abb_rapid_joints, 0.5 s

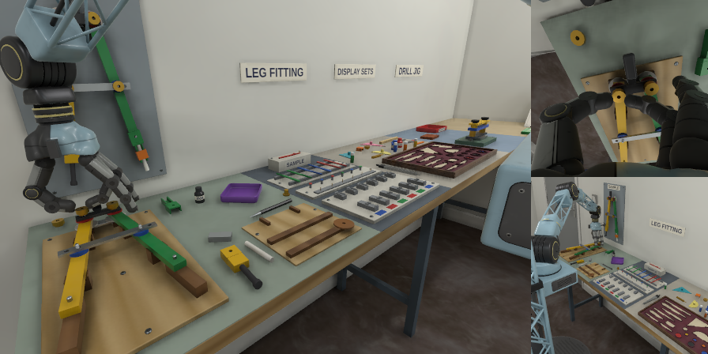R joints -41 61 -16 62 16 61 135, 785 472 66, -1 -1 -100, -35 -94 1, 17, tips 0 -22 158, 30 96 176, 0 18 160, -30 95 177. Torso joints 489. Camera 140 532 297, 71 -63 -33, -67 -74 -4
MoveAbsJ [-40.9,60.5,-16.2,61.6,16.0,60.9,135.0], vmax, fine, tool0;
g_MoveTo 16.7;
Set_thumb [0.0,-22.3,158.1];
Set_index [30.3,95.8,175.9];
Set_middle [0.0,17.7,160.4];
Set_ring [-30.3,94.9,176.5];
Set_torso [488.5];

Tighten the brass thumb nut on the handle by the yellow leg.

MoveAbsJ [-36.2,57.4,-4.3,65.6,3.0,57.4,88.7], vmax, fine, tool0;
g_MoveTo 26.9;
Set_thumb [0.0,-25.7,158.2];
Set_index [30.3,119.0,161.6];
Set_middle [0.0,24.0,160.4];
Set_ring [-30.3,118.5,162.2];
Set_torso [489.9];
